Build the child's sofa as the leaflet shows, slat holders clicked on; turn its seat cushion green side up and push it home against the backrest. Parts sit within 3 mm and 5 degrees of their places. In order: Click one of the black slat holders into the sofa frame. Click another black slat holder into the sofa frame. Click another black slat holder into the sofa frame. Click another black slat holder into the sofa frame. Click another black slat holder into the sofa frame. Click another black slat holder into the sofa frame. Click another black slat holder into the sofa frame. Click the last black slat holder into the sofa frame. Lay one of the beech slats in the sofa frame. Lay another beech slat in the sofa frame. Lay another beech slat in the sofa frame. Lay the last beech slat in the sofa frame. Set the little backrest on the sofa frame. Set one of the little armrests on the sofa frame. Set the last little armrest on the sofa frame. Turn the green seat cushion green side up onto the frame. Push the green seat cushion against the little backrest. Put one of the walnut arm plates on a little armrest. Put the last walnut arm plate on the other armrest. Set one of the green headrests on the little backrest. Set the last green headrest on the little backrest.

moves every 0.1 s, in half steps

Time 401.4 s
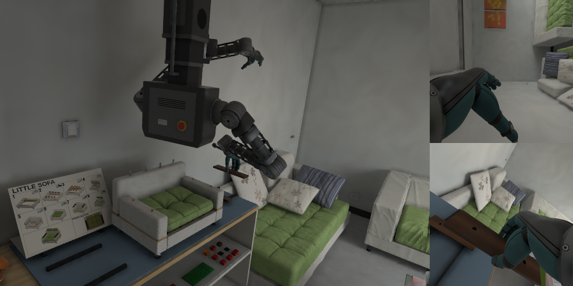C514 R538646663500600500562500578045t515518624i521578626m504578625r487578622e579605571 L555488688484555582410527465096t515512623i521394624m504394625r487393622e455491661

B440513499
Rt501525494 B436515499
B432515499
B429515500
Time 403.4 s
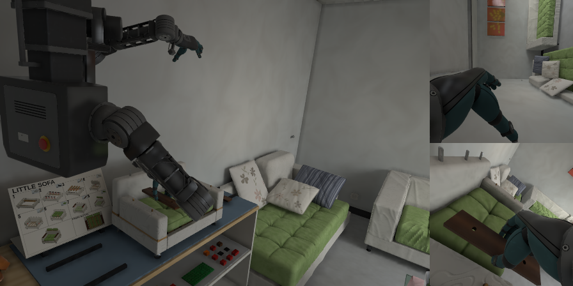C514 R450646553500600500563500578045t515518624i521578625m504578625r487578622e492605462 L467488578485555582410527465096t515512623i521394624m504394625r487393622e369491554

B466507499
B473506500
B479504500
B486503500
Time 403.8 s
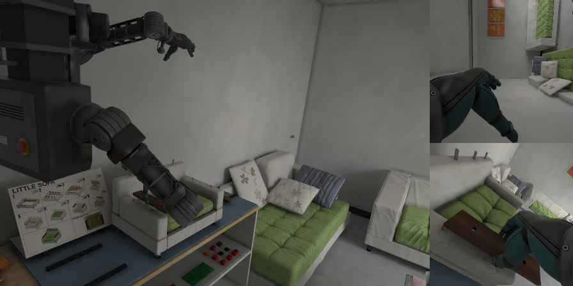C514 R443646543500600500563500578045t515518624i521578625m504578625r487578622e485605452 L460488568485555582410527465096t515512623i521394624m504394625r487393622e362491544

hold
hold
hold
hold
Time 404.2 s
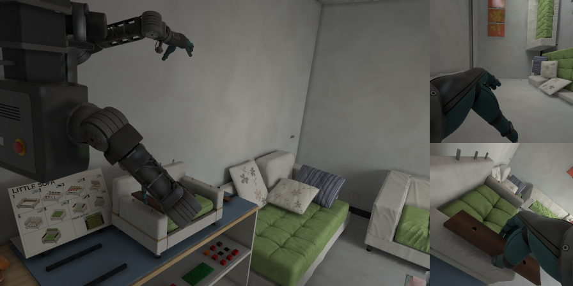C514 R442646542500600500563500578045t515518624i521578625m504578625r487578622e484605451 L459488567485555582410527465096t515512623i521394624m504394625r487393622e361491543

hold
hold
R479500521
R459502541
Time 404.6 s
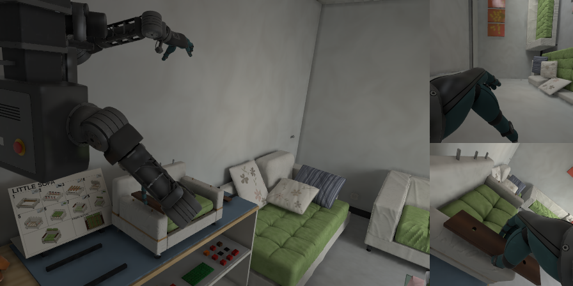C514 R441646543500600500563500578045t515518624i521578625m504578625r487578622e483606452 L459488567485555582410527465096t515512623i521394624m504394625r487393622e361491543

R451506549500498500500
R463512538
R479512521
hold
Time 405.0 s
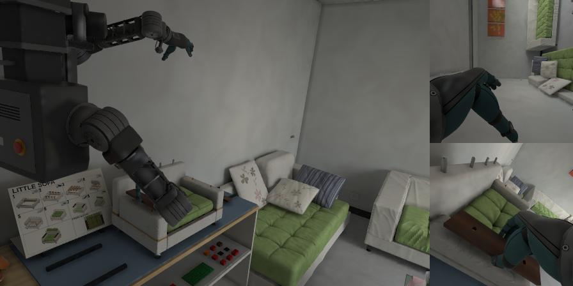C514 R434648550500600500562500578045t515518624i521578625m504578625r487578622e476610461 L459488567485555582410527465096t515512623i521394624m504394625r487393622e361491543

hold
hold
hold
R490506499500498500500
